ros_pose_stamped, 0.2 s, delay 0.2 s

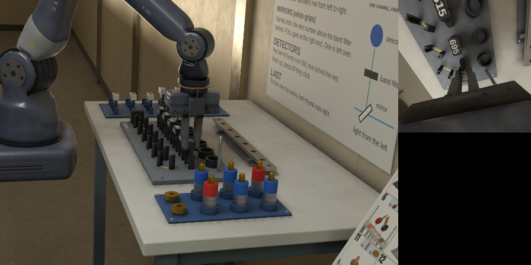R 410 -233 69, 0 -1 -100, 100 0 0, 15. Base. Camera 37 -1519 505, 28 91 -29, 96 -27 6
pose: {position: {x: 0.4098, y: -0.2333, z: 0.0691}, orientation: {x: 0.708, y: 0.707, z: -0.003, w: 0.006}}
gripper: {position: 0.0149}
base: {forward: 0.0000, left: 0.0000, turn_left: 0.000}

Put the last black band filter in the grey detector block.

pose: {position: {x: 0.4095, y: -0.2325, z: 0.0633}, orientation: {x: 0.708, y: 0.707, z: -0.003, w: 0.003}}
gripper: {position: 0.0000}
